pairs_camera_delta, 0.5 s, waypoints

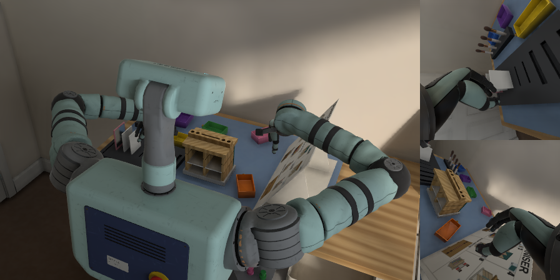R 190 13 1303, -2 76 65, 0 -65 76, 40, tips 13 13 105, 18 66 106, 3 66 105. L -250 -10 1538, -50 74 45, 16 59 -79, 12, tips 13 -27 105, 18 -51 106, 4 -52 106. Base. Camera 1799, 2 -82 -58

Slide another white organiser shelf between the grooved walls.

R: position x=+0 y=+0 z=+0 grip=+1 thumb thumb_x=+0 thumb_y=+0 thumb_z=+0 index index_x=+0 index_y=+0 index_z=+0 middle middle_x=+0 middle_y=+0 middle_z=+0 | L: position x=-25 y=-27 z=+30 rotation rx=+10.0 ry=-15.6 rz=-29.0 grip=-1 thumb thumb_x=+0 thumb_y=+0 thumb_z=+0 middle middle_x=+0 middle_y=+0 middle_z=-1 | base forward=+0 left=+0 turn_left=+0.0
